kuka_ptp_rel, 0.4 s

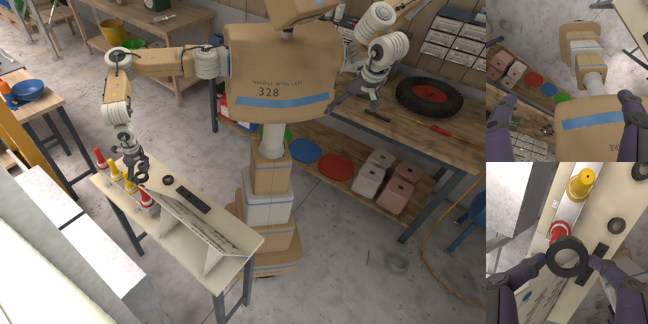R joints 83 97 -101 105 -72 -3 -60, 203 -572 1082, 0 1 -100, -91 40 0, 50, tips 0 -34 146, 0 33 146. L joints 152 7 -126 93 -73 75 -109, 291 154 1422, -27 0 -96, 0 -100 0, 126, tips 0 75 146, 0 -74 147. Torso joints 742. Base. Camera 976 -275 1962, -67 9 -73, 11 99 2

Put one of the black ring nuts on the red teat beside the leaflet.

R: PTP_REL {A1 -1.51, A2 -3.28, A3 -1.13, A4 -5.37, A5 2.79, A6 1.00, A7 -1.25}
R: GRIP(34.3)
L: PTP_REL {A1 0.11, A2 0.30, A3 0.38, A4 0.38, A5 -0.10, A6 -0.15, A7 0.30}
